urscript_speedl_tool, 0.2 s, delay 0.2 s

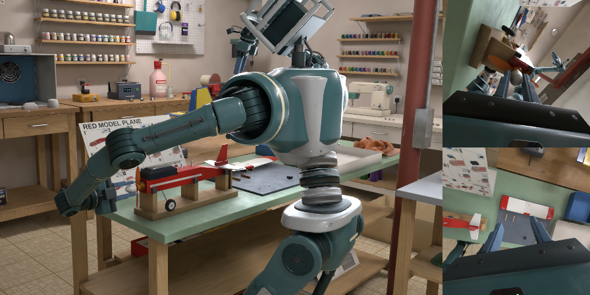R 73 57 1911, -23 94 26, 33 -17 93, 56. L -274 411 1390, 69 0 72, -22 -95 21, 25. Base. Camera 517, 0 19 98, 100 -2 0

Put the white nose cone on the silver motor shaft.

speedl(in_tool([0.000, 0.000, 0.000, 0.00, 0.00, 0.00]), a=5) # right
rq_move(125) # right
speedl(in_tool([0.000, 0.000, 0.004, 0.00, 0.00, 0.00]), a=5) # left
rq_move(254) # left
set_base([0.000, 0.000, 0.00])
